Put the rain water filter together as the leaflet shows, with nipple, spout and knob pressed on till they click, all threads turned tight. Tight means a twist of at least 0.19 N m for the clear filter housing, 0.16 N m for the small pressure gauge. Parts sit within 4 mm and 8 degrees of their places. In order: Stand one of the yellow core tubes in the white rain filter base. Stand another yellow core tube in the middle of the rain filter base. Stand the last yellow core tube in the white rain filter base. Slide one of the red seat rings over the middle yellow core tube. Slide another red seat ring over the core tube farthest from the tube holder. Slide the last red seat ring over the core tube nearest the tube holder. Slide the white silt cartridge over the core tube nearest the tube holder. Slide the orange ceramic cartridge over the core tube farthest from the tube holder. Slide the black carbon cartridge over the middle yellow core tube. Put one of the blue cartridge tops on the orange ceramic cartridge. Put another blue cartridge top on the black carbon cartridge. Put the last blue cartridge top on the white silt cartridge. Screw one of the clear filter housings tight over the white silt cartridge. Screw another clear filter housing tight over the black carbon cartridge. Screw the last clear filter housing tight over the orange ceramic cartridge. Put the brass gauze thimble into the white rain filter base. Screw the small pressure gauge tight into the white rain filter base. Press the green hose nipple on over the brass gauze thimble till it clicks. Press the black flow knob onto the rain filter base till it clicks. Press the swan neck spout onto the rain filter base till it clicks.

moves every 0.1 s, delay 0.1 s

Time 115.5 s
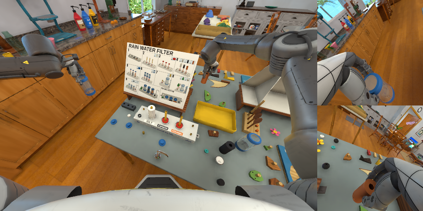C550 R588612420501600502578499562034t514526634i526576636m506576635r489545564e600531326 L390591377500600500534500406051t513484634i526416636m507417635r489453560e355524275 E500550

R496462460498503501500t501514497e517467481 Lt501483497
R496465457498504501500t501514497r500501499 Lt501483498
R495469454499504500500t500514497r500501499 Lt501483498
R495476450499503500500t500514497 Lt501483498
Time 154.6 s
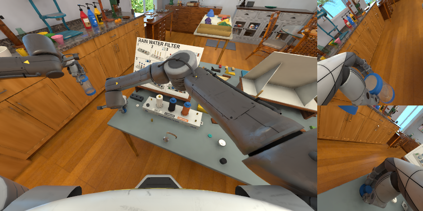C550 R439642361500600500482500598020t516532635i526568636m506569635r489543571e521549329 L390591377500600500534500406051t513484634i526416636m507418635r489453560e355524276 E500550

Rt500500499i499499499m500495500 Lt498483497
Rt500499499m500495500 Lt498483497
R502498499t501505499i499494499m500500499 Lt498483497
R505490499t501511498i499492499m500499499r500500498 Lt498483498
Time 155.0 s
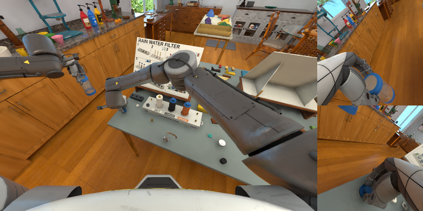C550 R439642361500600500482500598018t515531634i525566635m506564636r489543571e521549329 L390591377500600500534500406051t513484634i526416636m507418635r489453560e355524276 E500550

R510480499t501509498i500495499m500500499r500500497 Lt498483498
R521471500t501508498i499495498m500498499r500500497 Lt498483498
R533466501t501508498m500497499r500500497 Lt498483497
R540463502500500500500t501509498i499494498r500500497 Lt498483497
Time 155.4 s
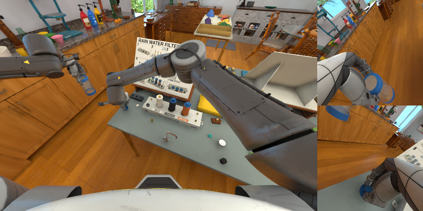C550 R445633362500600500482500598015t516534634i526565636m506566635r489543568e526542331 L390591377501600500534500406051t513484634i526416636m507418635r489453560e356524276 E500550

R542462502t501510498i499493498r500500497 Lt498483497
R542463501r500501497 Lt498483497
R542465501t501510497r500501497 Lt498483497
R543465502t501510497m500497498r500501497 Lt498483498
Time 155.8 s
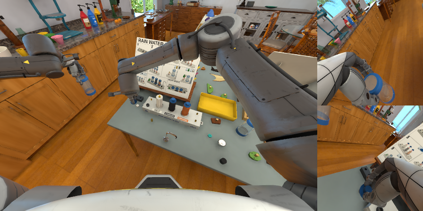C550 R462618363499600501482499598014t516534635i526564636m507565635r489544564e543528335 L390591377500600500534500406051t513484634i526416636m507418635r489453560e355524275 E500550

R545467502 Lt498483498
R547470502t501510498m500497499r500501498 Lt498483498
R549474502 Lt498483497
R552480502 Lt498483497
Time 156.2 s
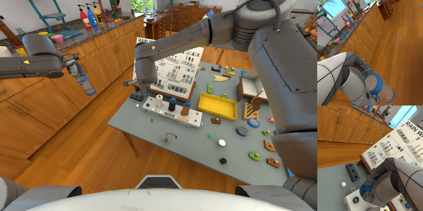C550 R481605364499600501482499598014t516534635i526564636m507565635r489545561e563517333 L390591377501600500534500406051t513484634i526416636m507418635r489453560e355524275 E500550

R553488502 Lt498483497
R541501501 Lt498483497
R524513501t501509498r500501499 Lt498483497
R510513500t501508498m500498499r500501500 Lt498483498
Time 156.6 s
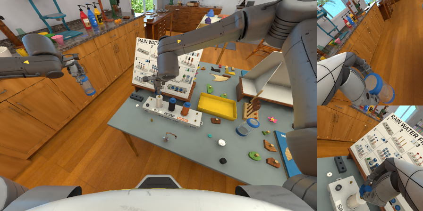C550 R500602365499600501482499598014t516534635i526564636m507565635r489546561e582512329 L390591377500600500534500406051t513484634i526416636m507418635r489453560e355524276 E500550

Rt501507498i499494498r500500501 Lt498483498
Rr500499502 Lt498483498
Lt498483497
Lt498483497
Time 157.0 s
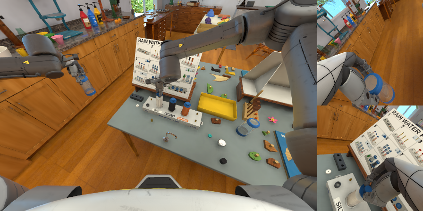C550 R501605365500600500482500598015t516534635i527564636m507565635r489546562e584514329 L390591377501600500534500406051t513484634i526416636m507418635r489453560e355524275 E500550

Lt498483497
R501501500 Lt498483497
R500504499 Lt498483498
R500506499 Lt498483498
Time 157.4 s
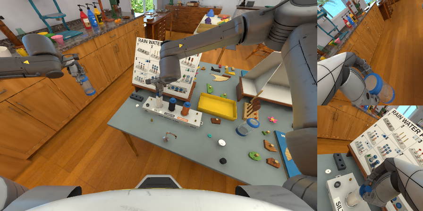C550 R501605365500600500482500598015t516534635i527564636m507565635r489545562e584514329 L390591377500600500534500406051t513484634i526416636m507418635r489453560e355524275 E500550

R501505499 Lt498483498
R501504499 Lt498483497
R501504498 Lt498483497
R501505498 Lt498483497
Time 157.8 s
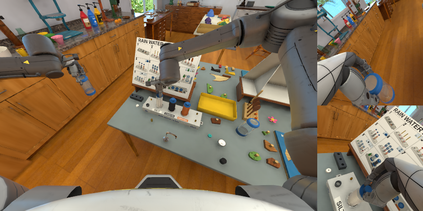C550 R501608366500600500482500598015t516534635i527564636m507565635r489545562e583516330 L390591377500600500534500406051t513484634i526416636m507418635r489453560e355524275 E500550

R501506499 Lt498483497
R501505499 Lt498483497
R501502499 Lt498483498
Lt498483498
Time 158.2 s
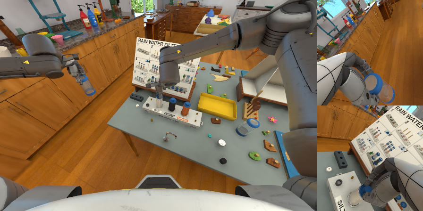C550 R501610365500600500482500598015t516534635i526564636m507565635r489545562e583518330 L390591377500600500534500406051t513484634i526416636m507418635r489453560e355524275 E500550

Lt498483498
Lt498483497
Rt501505499i499497499m500499500 L507497498t498483497
R501499499t500501500i500499500m500499500 L520494497t498483497
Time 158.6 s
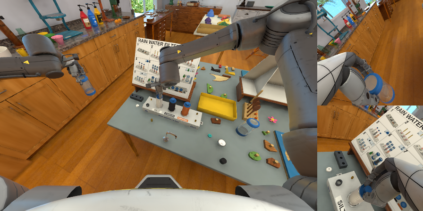C550 R501610366500600500482500598015t516534635i526564636m507565635r489545562e583518330 L390591377500600500534500406051t513484634i526416636m507418635r489453560e355524275 E500550

Rt500499500i500501500m500501500 L535490495t498483497
L546488494t498483498
Rt500499500i500501500m500502500 L552487494t498483498
Ri500501500 L553487493t498483498
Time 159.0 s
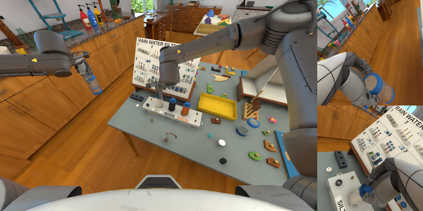C550 R501610366500600500482500598018t515532635i527565636m507566635r489545562e583518330 L405587376500600500534500406051t513484634i526416636m507418635r489453560e357524280 E500550

R503496498t499496500i500505500m500504500 L553487493t498483497e518494529
R508489497500501500500t499494500i500511500m500507500r500499504 L552488493t498483497
R519482496t499496499i499508500m500505500r500499506 L552487493t498483497
R535478494500502500500t500499499i499504500r500499506 L553488493t498483497
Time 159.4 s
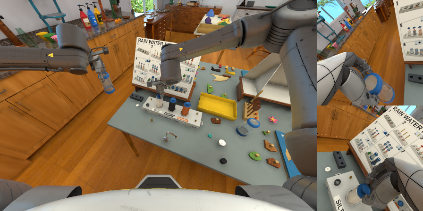C550 R503607365500600500482500598029t515527635i527573636m507572635r489545564e584516329 L428582373500600500535500406051t513484634i526416636m507418635r489453560e364522292 E500550

R547478492500503500500i499500500r500499505e541483478 L554489493t498483498e530494534
R551478491500503500500e544484473 L554490493t498483498e533493534
R552479491500503500500i500499500e544487470 L553491493t498483498e535494532
R552480491499504500500r500500501 L553492493t498483497e538496532
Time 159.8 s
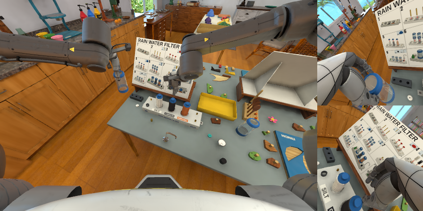C550 R522598362500600501486499599030t515527634i525574636m507573635r489543571e600509320 L450578371500600500535500406051t513484634i526416636m507418635r489453560e376519306 E500550

R552480491499504500500 L553493493t498483497e542495531
R553482491500504499500 L553494493t498483497e544495529
R553484491500504499500 L552495493t498483497e545496526
R553486491499504500500 L552497493t498483498e547498524
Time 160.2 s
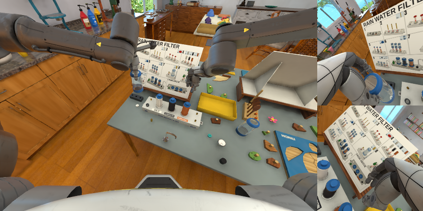C550 R545590359500600501492499600030t515527634i526574636m507573635r489543571e619505304 L473576368500600500535500406051t513484634i526416636m507418635r489453560e393517319 E500550

R553489491499504500500 L552498493t498483498e549499522
R553493491500503499500 L552499493t499483498e550500519
R550496491500503499500 L545503494t499483497e545502515
R544499492 L529512495t499483497
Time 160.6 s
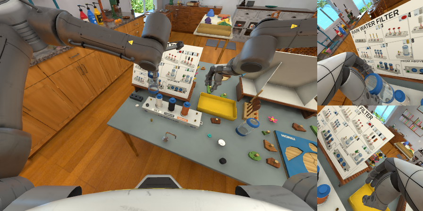C550 R568586356500600501497499600030t515527634i526574636m507573635r489543571e635506284 L495576366500600500535500406051t513484634i526416636m507418635r489453560e413515328 E500550

R531500494500502500500 L513514497t499483497
R514499497 L502509499t499483498
Lt499483498
L498500499t499483498
